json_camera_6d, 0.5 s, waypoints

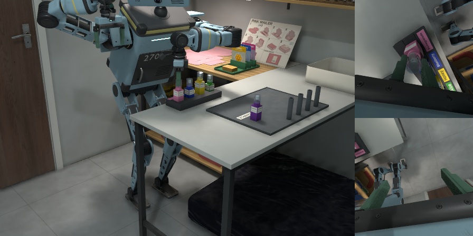R -305 -337 1787, 0 92 39, -83 22 -52, 110. L 7 -177 1943, -1 92 38, 5 -38 92, 29. Base. Camera 736, 0 -92 -40
{"right": {"position": [-0.305, -0.337, 1.787], "rotation": [0.565, 0.326, -0.758, -0.825, 0.223, -0.519], "gripper": 0.110}, "left": {"position": [0.007, -0.177, 1.943], "rotation": [-0.999, -0.027, 0.041, 0.048, -0.380, 0.924], "gripper": 0.029}, "base": [0.000, 0.000, 0.000]}

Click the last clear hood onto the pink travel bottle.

{"right": {"position": [-0.305, -0.337, 1.787], "rotation": [0.565, 0.326, -0.758, -0.825, 0.223, -0.519], "gripper": 0.110}, "left": {"position": [0.006, -0.162, 1.949], "rotation": [-0.999, -0.029, 0.041, 0.049, -0.395, 0.917], "gripper": 0.020}, "base": [0.000, 0.000, 0.000]}
